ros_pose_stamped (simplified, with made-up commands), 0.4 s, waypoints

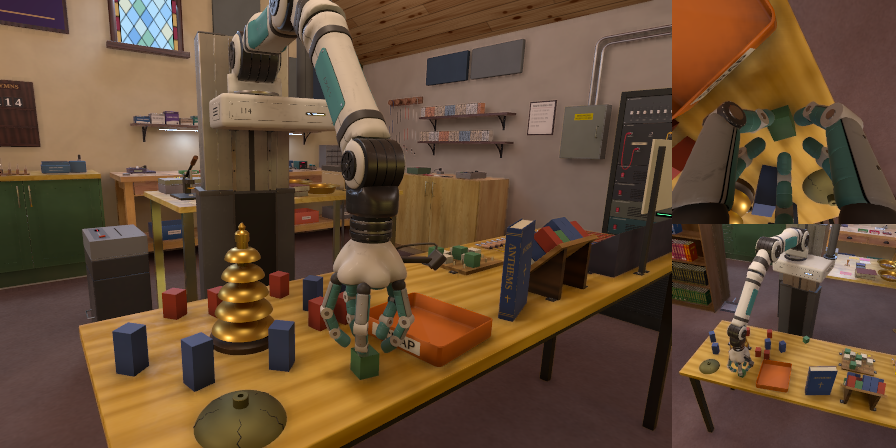R 704 0 777, 0 0 -100, 28 -96 0, 47, tips 0 -31 147, 30 -10 147, 18 25 146, -18 26 146, -30 -9 146. Camera 1189 -279 1055, -89 41 -19, 42 91 2
pose: {position: {x: 0.7040, y: 0.0000, z: 0.7775}, orientation: {x: 0.990, y: 0.140, z: -0.002, w: 0.001}}
gripper: {position: 0.0467}
thumb: {thumb_x: 0.0000, thumb_y: -0.0312, thumb_z: 0.1467}
index: {index_x: 0.0302, index_y: -0.0098, index_z: 0.1466}
middle: {middle_x: 0.0184, middle_y: 0.0252, middle_z: 0.1464}
ring: {ring_x: -0.0183, ring_y: 0.0259, ring_z: 0.1462}
little: {little_x: -0.0296, little_y: -0.0095, little_z: 0.1463}

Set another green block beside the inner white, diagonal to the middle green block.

pose: {position: {x: 0.7036, y: 0.0000, z: 0.7582}, orientation: {x: 0.989, y: 0.149, z: 0.001, w: -0.001}}
gripper: {position: 0.0463}
thumb: {thumb_x: 0.0000, thumb_y: -0.0305, thumb_z: 0.1462}
index: {index_x: 0.0292, index_y: -0.0093, index_z: 0.1466}
middle: {middle_x: 0.0182, middle_y: 0.0253, middle_z: 0.1463}
ring: {ring_x: -0.0180, ring_y: 0.0257, ring_z: 0.1462}
little: {little_x: -0.0293, little_y: -0.0089, little_z: 0.1465}
